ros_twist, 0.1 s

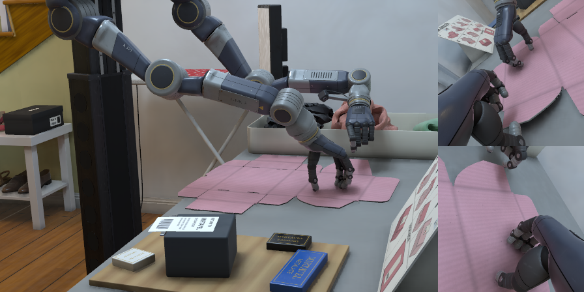R 622 118 778, 0 0 -100, 43 90 0, 49, tips 15 15 125, 21 79 126, 3 78 125, -12 78 122, -28 80 109. L 582 308 809, 13 -21 -97, -50 83 -24, 27, tips 16 -18 106, 16 -76 107, 6 -43 74, -10 -40 66, -22 -39 59. Base. Camera 1478 -1161 1225, -67 71 -22, 73 68 -4

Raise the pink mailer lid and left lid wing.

right_twist: {linear: {x: 0.000, y: 0.000, z: 0.000}, angular: {x: 0.00, y: 0.00, z: 0.00}}
right_gripper: {position: 0.049}
right_thumb: {thumb_x: 0.000, thumb_y: 0.000, thumb_z: 0.000}
right_index: {index_x: 0.000, index_y: 0.000, index_z: 0.000}
right_middle: {middle_x: 0.010, middle_y: -0.004, middle_z: -0.010}
right_ring: {ring_x: 0.000, ring_y: 0.000, ring_z: 0.000}
right_little: {little_x: 0.000, little_y: 0.000, little_z: 0.000}
left_twist: {linear: {x: -0.003, y: 0.005, z: -0.002}, angular: {x: -0.04, y: 0.01, z: 0.00}}
left_gripper: {position: 0.027}
left_thumb: {thumb_x: 0.000, thumb_y: 0.000, thumb_z: 0.000}
left_index: {index_x: 0.000, index_y: 0.000, index_z: 0.000}
left_middle: {middle_x: 0.000, middle_y: 0.000, middle_z: 0.000}
left_ring: {ring_x: 0.000, ring_y: 0.000, ring_z: 0.000}
left_little: {little_x: 0.000, little_y: 0.000, little_z: 0.000}
cmd_vel: {linear: {x: 0.000, y: 0.000}, angular: {z: 0.00}}
